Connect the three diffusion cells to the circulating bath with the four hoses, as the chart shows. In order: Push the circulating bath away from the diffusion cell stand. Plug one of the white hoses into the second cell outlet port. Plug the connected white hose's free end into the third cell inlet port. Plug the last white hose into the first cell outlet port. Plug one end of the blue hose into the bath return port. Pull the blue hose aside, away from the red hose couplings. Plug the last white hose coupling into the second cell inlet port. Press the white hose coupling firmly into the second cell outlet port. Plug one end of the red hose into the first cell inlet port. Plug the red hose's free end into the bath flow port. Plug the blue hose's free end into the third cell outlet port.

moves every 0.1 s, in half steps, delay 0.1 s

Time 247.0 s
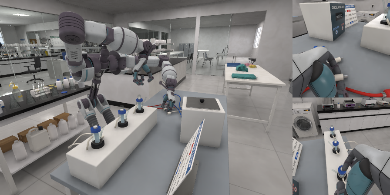C519 R499559480541587473419521444019t525531633i526586635m509555592e411481453 L534627534454587481461500592011t526464632i526419635m509446593e546546678

L504504495500514500500t498498501i500505500
L505504493500516500500t498503501i501505500
L507504494499514502500i501505500
L503502497499510502500i501505500
L503502499i500505500
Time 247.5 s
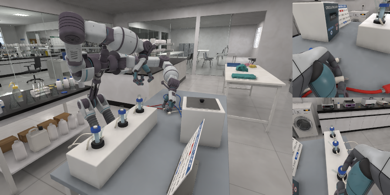C519 R499559480541587473419521445019t525531633i526586635m509555592e411481453 L535626533452587486471499596008t526465633i527426636m509446593e547547675

L502502501i500505500
Li500505500
Li501505500
Lt498498500i500502499m500500499
Lt499493498i501506496m500500497
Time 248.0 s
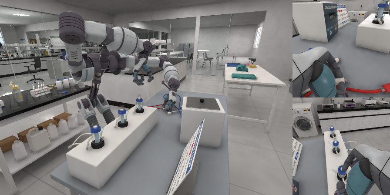C519 R499559480541587473419521444019t525531633i526586635m509555592e411481453 L535626533452586486472499596006t526465633i528432636m509446593e547548675

Lt499488496i502510494m500501496
Lt499487495i502512493m500500496
Lm500500497
Lt499491497i501506496m500500499
Lt498498499i499495498m500500503
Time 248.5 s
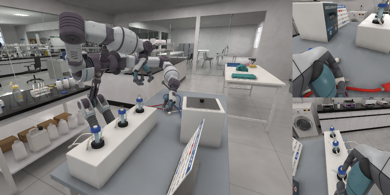C519 R499559480541587473419521444019t525531633i526586635m509555592e411481453 L535626534452586487472499596004t526463633i527432636m509446588e547548675

Lt498502500i499487499m500500503
Lt498504501i498486500m500500503
Lt498504501m500500502
Lt498504501i500496500
Li500500499
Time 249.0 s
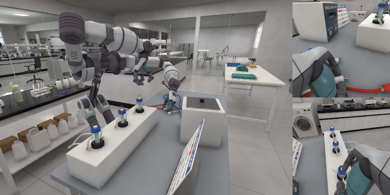C519 R499559480541587473419521445019t525531633i526586635m509555592e411481453 L535626533452586487472499596013t525465633i526417635m509446592e547548675

Lt497503501i500501500
hold
Lt497503501
hold
hold
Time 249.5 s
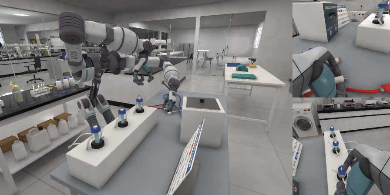C519 R499559480541587473419521444019t525531633i526586635m509555592e411481453 L535626533452586487472499596014t524466633i526418635m509446592e547548675

hold
L502506501t498502502
L504510501498500499500
L504514501
L502500501500500500500
Lt496502502
hold
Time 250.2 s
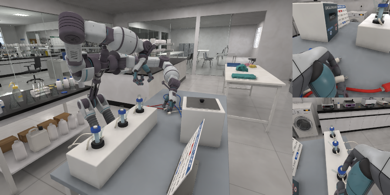C519 R499559480541587473419521444019t525531633i526586635m509555592e411481453 L535626533452587487472499596014t524467634i526418635m509446592e547548675

hold
hold
Lt498501500
L500504500t498500500
L500504500498502499500t500497500i501504500e497516503
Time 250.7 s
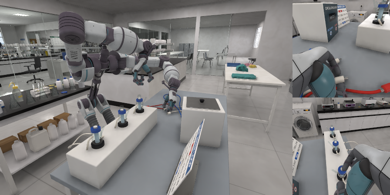C519 R499559480541587473419521444019t525531633i526586635m509555592e411481453 L535626533452587486472500596014t524467634i526418635m509446592e547548675

Lt500495500i500505500e492540510
L504504501498502499500i501505500e488558515
L504502500498504499500t500496499i500505500e486570509
L504502500t500502500i501505500e484570509
L504502501i501505500e487548506
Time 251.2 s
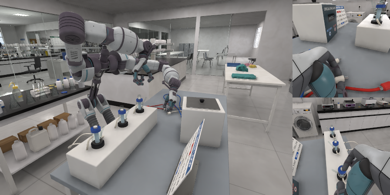C519 R500558480541587473419521444019t525531633i526586635m509555592e411481453 L536626533452587487475501597006t524462633i527425636m509446592e544562677

Lt500504500i501505500e493520506
L500500500500500500500i500505500
Li500505500
Li500505500
Li501505499
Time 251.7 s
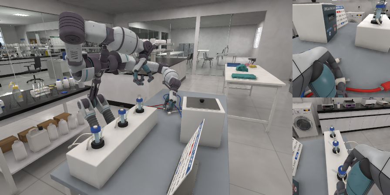C519 R500559480541587473419521444019t525531633i526586635m509555592e411481453 L536626533452587487475501597006t525465633i527432636m509446592e543564678

Lt500497499i501503498
Lt500492498i501506496m500500497
Lt501488496i502509494m500501496
Lt500490496
Lt500488496i502512494m500500496
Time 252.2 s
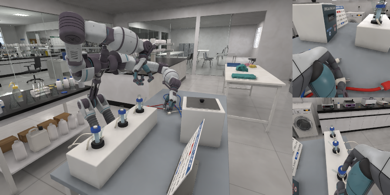C519 R500559480541587473419521444019t525531633i526586635m509555592e411481453 L536626534452587487475501597004t526464634i528432636m509447589e543564678

Lt499491497i501510495m500500496
hold
Lt499493497i501506496m500500499
Lt499499498i500495498m500500503
Lt499505501i498485499m500499505
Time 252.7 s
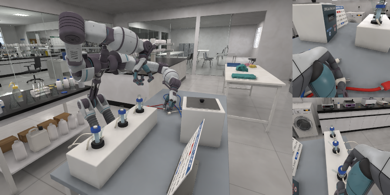C519 R500559480541587473419521444019t525531633i526586635m509555592e411481453 L536626533452587487475501597004t525463634i527432637m509447585e543564678

Lt499506500i498483499m500499505
Lt499507501i498487500m500499505
Lt499506500
hold
hold
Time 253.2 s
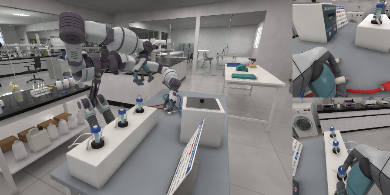C519 R500559480541587473419521444019t525531633i526586635m509555592e411481453 L536626533452587487475501597020t524470633i525414635m509446593e543564678

hold
hold
hold
hold
L502486501t499500501
L504468501
